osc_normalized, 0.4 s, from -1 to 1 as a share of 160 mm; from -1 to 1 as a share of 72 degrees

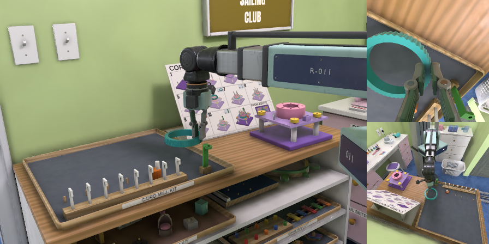R 460 -398 84, 0 0 -100, -89 45 0, 10. Base. Camera 471 619 421, 3 -96 -28, -100 -2 -5

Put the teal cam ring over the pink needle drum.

[-0.585, -0.221, 0.201, 0.000, 0.000, 0.000, 1.00, 0.000, 0.000, 0.000]
